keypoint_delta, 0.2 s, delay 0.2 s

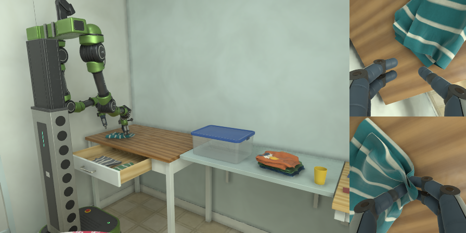R -443 577 2139, 5 99 11, 56 6 -82, 0, tips 0 -8 141, 12 10 144, -12 9 144. L -632 513 2205, 10 96 26, 33 21 -92, 34, tips 0 26 146, 12 -25 147, -12 -25 147. Base. Camera 1400, 0 20 98, 100 2 0

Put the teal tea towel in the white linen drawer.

R508504487504499502491500506t500515492i500486494m500487494 L500500500502501496499499504t500500500i500500500m500500500 B500500500
